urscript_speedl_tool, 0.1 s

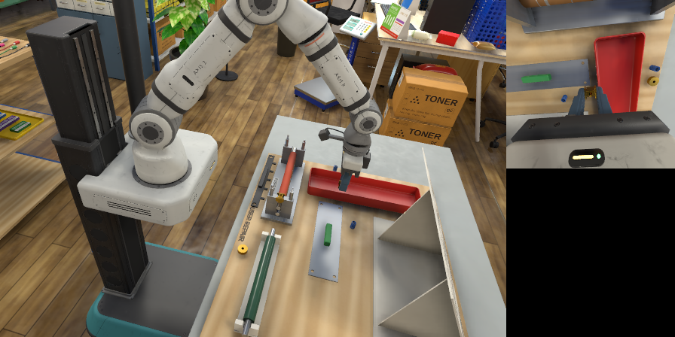R 308 634 738, 0 100 1, 25 -1 97, 21. Base. Camera 733, 5 63 78, 100 -7 0

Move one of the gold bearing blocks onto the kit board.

speedl(in_tool([-0.092, -0.081, 0.151, 0.00, 0.00, 0.00]), a=5)
rq_move(220)
set_base([0.000, 0.000, 0.00])
